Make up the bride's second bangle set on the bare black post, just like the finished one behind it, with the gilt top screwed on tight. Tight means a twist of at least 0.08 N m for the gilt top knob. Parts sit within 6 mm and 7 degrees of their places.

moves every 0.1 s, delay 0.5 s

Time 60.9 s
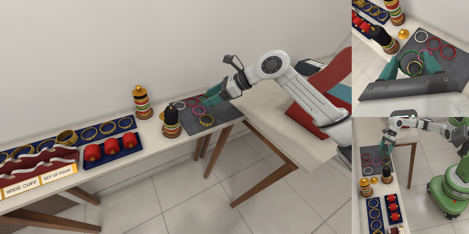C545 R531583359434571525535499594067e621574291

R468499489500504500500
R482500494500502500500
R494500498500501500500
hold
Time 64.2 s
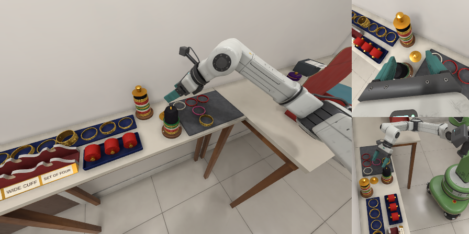C545 R496578362436571529541500591078e603566313

R505527521500496500500
R503514512
hold
hold
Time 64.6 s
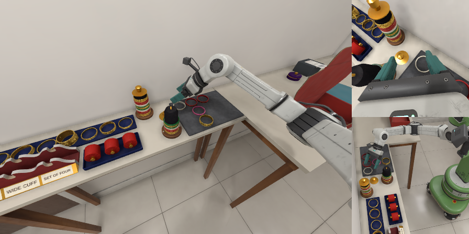C545 R499594378433571522531501595078e599572312

hold
hold
hold
hold
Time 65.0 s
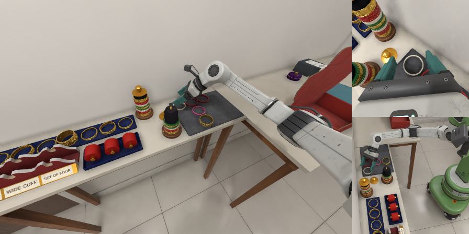C545 R501604386432571518526501596078e594575313

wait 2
R501514500
R502527500
R501526500
R501516500501500500500
R500507500
hold
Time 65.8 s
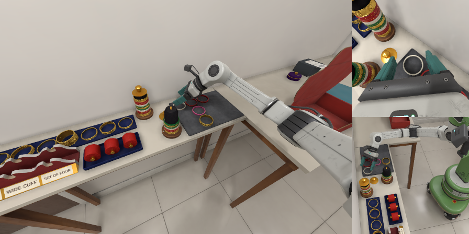C545 R501604386432571519527500596078e594575313

hold
R500500499500500500486
hold
hold
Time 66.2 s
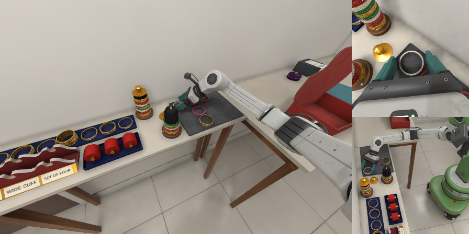C545 R501614386432571519527500596078e593579311

hold
hold
hold
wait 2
R500486500
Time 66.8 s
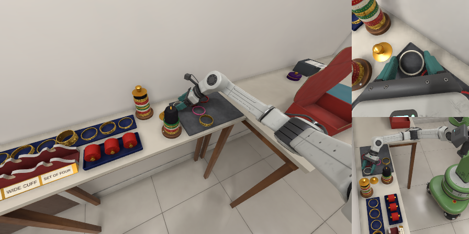C545 R501614386432571519527500596067e593580311

R500472500
R500458499e505483509
R499452497
R498449490
R496452482
R493459471
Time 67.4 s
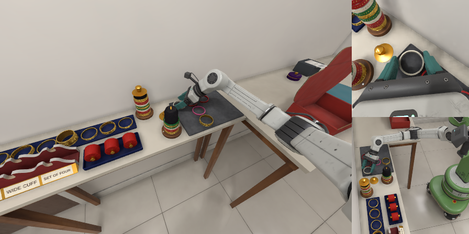C545 R501610386432571519527500596067e593579311

R491467462
R490476456
R489484452
R488493450
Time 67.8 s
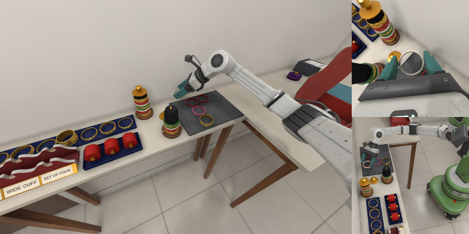C545 R501593384432571519527499596067e596571315

R488498451
R490501459
R493501469
R496501483
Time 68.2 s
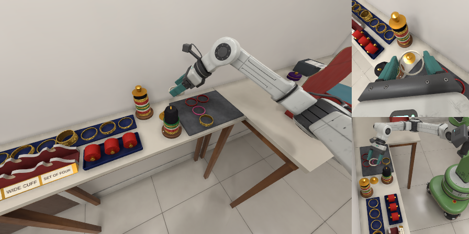C546 R497579366432571520527499596067e601566313

R499500494
R500500499
hold
hold
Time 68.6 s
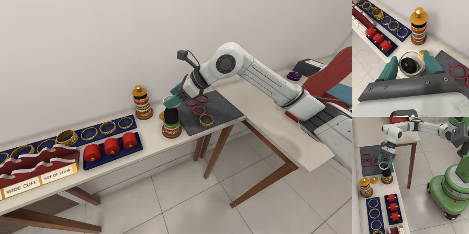C545 R493576348432570519527499596067e604567312

hold
R500509500
R500518500
R500526501
R500530501e499521488
R500531500e498521487
